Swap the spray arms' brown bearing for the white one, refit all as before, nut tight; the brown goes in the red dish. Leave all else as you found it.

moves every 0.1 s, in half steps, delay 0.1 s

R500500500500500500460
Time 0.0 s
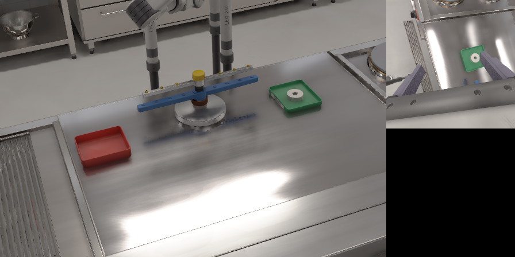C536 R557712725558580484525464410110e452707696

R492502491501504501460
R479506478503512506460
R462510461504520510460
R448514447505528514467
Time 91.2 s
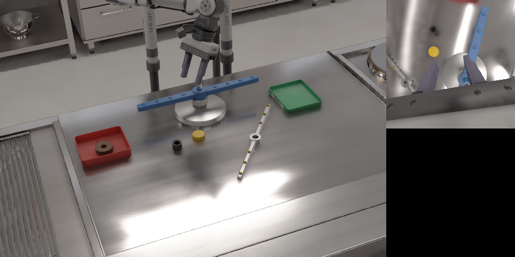C536 R487742641471591469426499567049e432696713

R469570413497476500500
R472572416499476501500
R472572419499476501500
R476562432499480499500
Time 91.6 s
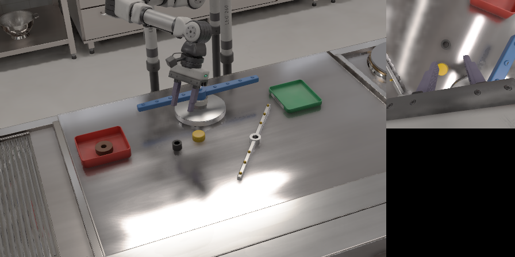C536 R480755623477590464416499554049e432706709

R481548449499484499500
R489528469497490500500
R496512487
hold
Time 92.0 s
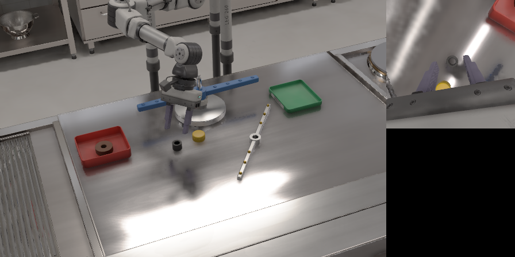C536 R476765612481590461410500543049e433713706

R500500500500500500500
hold
hold
R500518500
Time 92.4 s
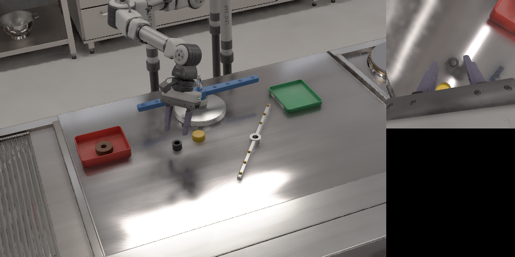C536 R476765611481590461410500543049e433713706

R500536500
R500550500
R500554500
R500546500
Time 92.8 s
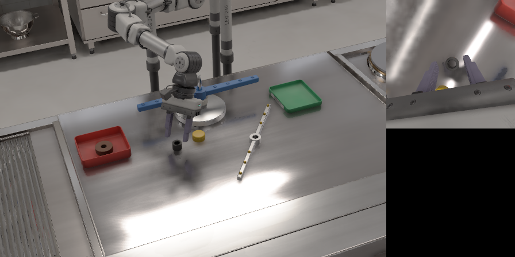C536 R476773611481590461410500543049e432716706

R500534500
R500518500
hold
hold
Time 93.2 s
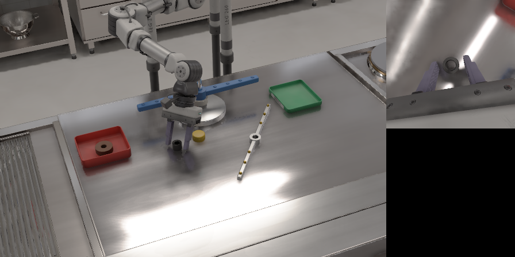C536 R476779611481590461410500543049e432720706

R500500500500500500466
hold
hold
hold
hold
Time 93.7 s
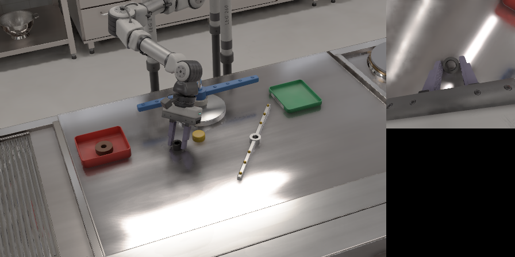C536 R476779611481590461410500543029e432720706

hold
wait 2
R500474503
R503448509
R508428526
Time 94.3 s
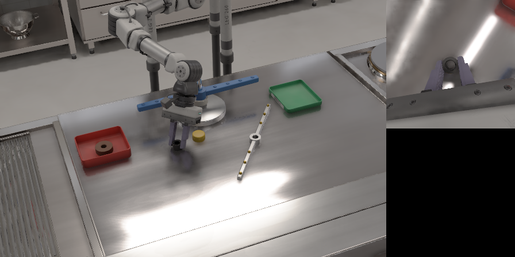C536 R476778611481590461410500543028e432719706

R518422544
R523416561
R527416571e484456527
R529418575e484460527
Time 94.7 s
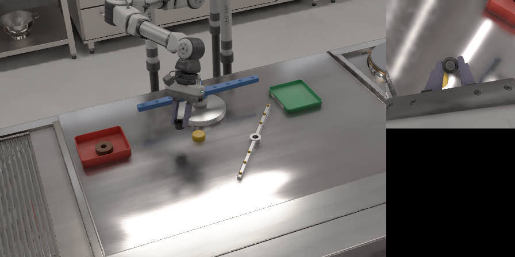C536 R479762620481590460410500543028e429710710

R530420577e488458525
R533428583e490456527
R535442591
R537464598
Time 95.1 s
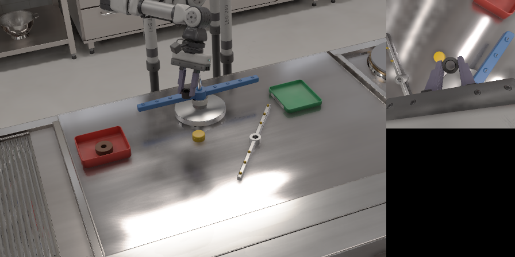C536 R485745636481590460410500543028e426701716

R537484598
R531498581
R522502557
R511502528
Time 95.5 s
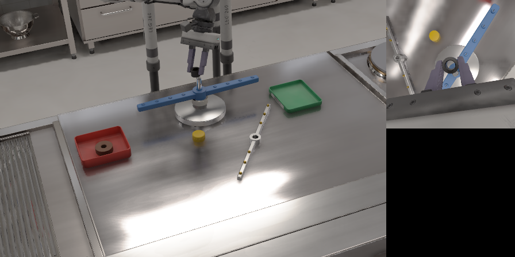C536 R493740655481590460410500543028e424696720

R504500510
hold
hold
R500512500
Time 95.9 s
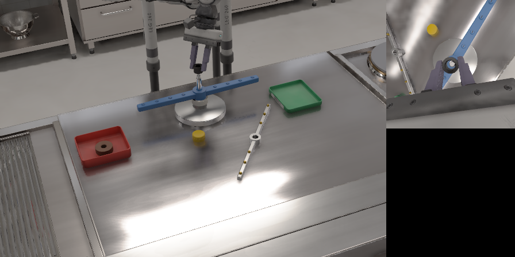C536 R494740659481590461410500543028e424695721

R500524500
R501530499
R501530499
R500536500
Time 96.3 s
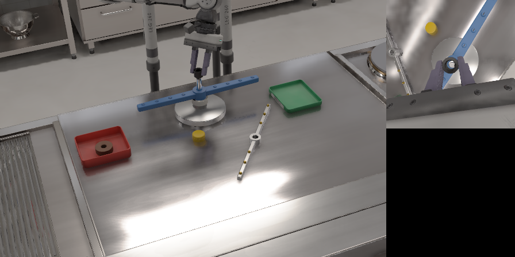C536 R494745659481590461410500543028e424697720

R500542503
R500550500
R500546497
R500532500
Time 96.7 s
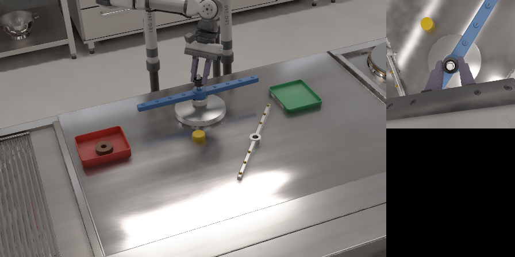C536 R494754659481590461410499543028e423700719

R500524500
R501512499
hold
hold
R500504500500500500516
